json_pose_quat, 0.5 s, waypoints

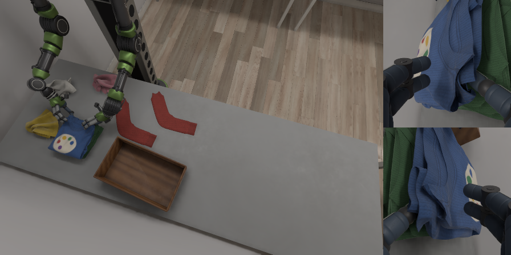R 558 -67 865, 64 70 -31, 44 0 90, 40, tips 0 -31 144, 12 26 146, -12 26 146. L 560 67 867, 63 -71 -32, -44 0 -90, 39, tips 0 30 144, 12 -26 146, -12 -26 146. Base. Camera 740 733 1835, -33 -9 -94, -28 96 1
{"right": {"position": [0.558, -0.067, 0.865], "rotation": [0.117, 0.413, 0.697, 0.574], "gripper": 0.040, "thumb": [0.000, -0.031, 0.144], "index": [0.012, 0.026, 0.146], "middle": [-0.012, 0.026, 0.146]}, "left": {"position": [0.560, 0.067, 0.867], "rotation": [0.115, -0.412, 0.698, -0.574], "gripper": 0.039, "thumb": [0.000, 0.030, 0.144], "index": [0.012, -0.026, 0.146], "middle": [-0.012, -0.026, 0.146]}, "base": [0.000, 0.000, 0.000]}

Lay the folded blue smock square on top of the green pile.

{"right": {"position": [0.561, -0.066, 0.869], "rotation": [0.118, 0.413, 0.697, 0.574], "gripper": 0.044, "thumb": [0.000, -0.034, 0.146], "middle": [-0.012, 0.027, 0.146]}, "left": {"position": [0.562, 0.067, 0.869], "rotation": [0.116, -0.411, 0.698, -0.575], "gripper": 0.046, "thumb": [0.000, 0.036, 0.147], "middle": [-0.012, -0.026, 0.147]}}
